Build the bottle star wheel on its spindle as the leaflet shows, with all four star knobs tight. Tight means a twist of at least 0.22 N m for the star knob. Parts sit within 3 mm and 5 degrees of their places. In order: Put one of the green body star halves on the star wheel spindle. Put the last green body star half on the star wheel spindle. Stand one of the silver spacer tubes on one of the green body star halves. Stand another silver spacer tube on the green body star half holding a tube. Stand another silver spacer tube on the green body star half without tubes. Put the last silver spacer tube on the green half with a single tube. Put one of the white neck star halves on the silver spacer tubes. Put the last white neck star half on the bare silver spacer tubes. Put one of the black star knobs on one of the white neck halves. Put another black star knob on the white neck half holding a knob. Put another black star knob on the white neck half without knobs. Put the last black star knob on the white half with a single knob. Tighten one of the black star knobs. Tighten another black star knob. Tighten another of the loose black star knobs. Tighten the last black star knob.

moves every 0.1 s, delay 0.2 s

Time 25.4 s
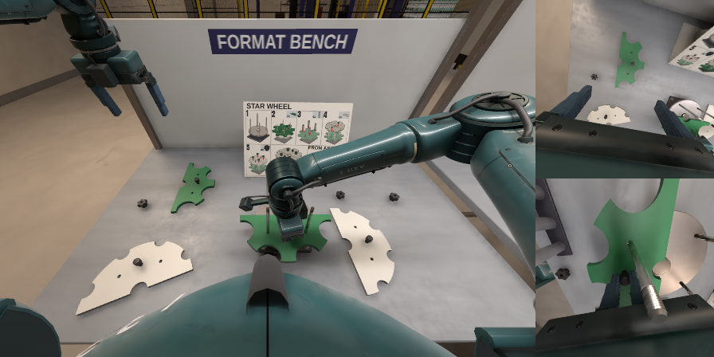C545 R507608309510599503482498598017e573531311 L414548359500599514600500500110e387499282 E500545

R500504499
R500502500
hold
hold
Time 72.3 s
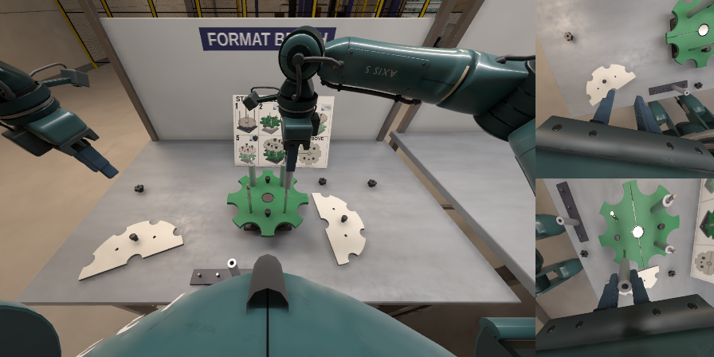C545 R506566331500600500499500600021e578519308 L412559317506599512591500458035e364519252 E500545

R500509500
R500520500
R500533499
R500539500
R500542500
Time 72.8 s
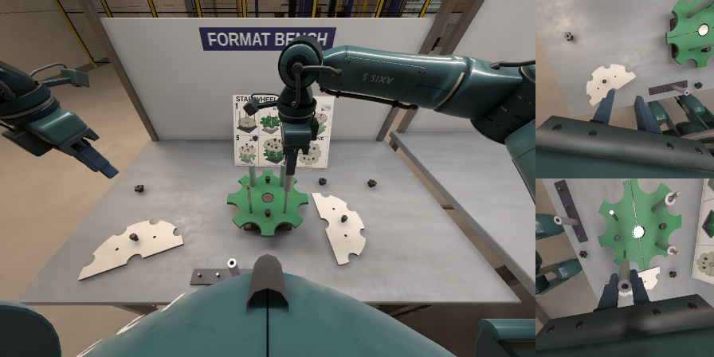C545 R506570331500600500499500600021e578521308 L412559317506599512591500459035e364519252 E500545

R500540500e500517502
R500533500e500511501
R500524500e499509501
R500515499
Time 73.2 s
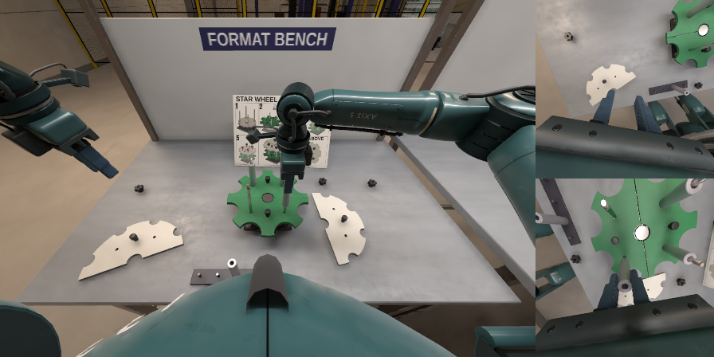C545 R506586331500600500499500600021e579529309 L412559317506599512591500459035e364519252 E500545

R500511499
R500506500
hold
hold
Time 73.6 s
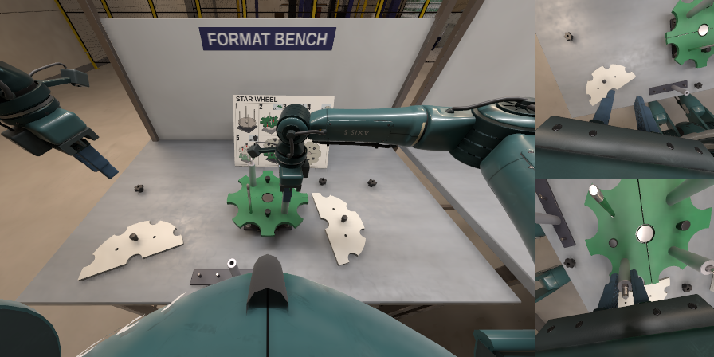C545 R506594331500600501499499600021e579532310 L412559317506599512591500459035e364519252 E500545

R500500500500500500515
R500500500500500500514
hold
hold
